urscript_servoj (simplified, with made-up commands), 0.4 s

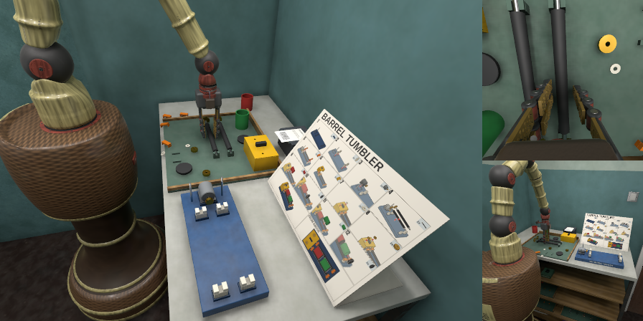R joints -4 11 39 102 0 27 89, 504 33 43, 0 0 -100, -100 -8 0, 36. Torso joints 267. Base. Camera 448 -859 604, 17 77 -62, 98 -18 4
servoj([-0.0678, 0.1973, 0.6760, 1.7878, 0.0007, 0.4744, 1.5546])
rq_move(186)
set_torso([0.267])
set_base([0.000, 0.000, 0.0000])

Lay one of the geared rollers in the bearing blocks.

rq_move(236)
